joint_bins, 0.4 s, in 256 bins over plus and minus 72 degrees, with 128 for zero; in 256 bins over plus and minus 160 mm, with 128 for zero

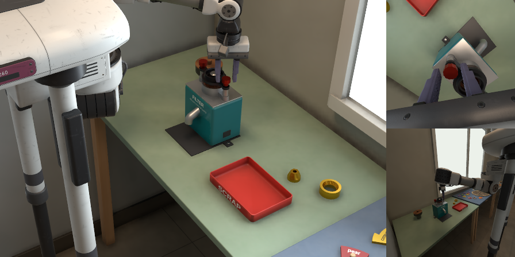R joints -69 106 91 112 76 83 -100, 688 98 226, 0 0 -100, -85 52 0, 36. Torso joints 666. Base. Camera -245 -1120 1212, 44 66 -61, 83 -55 2

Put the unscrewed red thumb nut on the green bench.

128 121 123 128 133 135 215 82 128 128 128 128
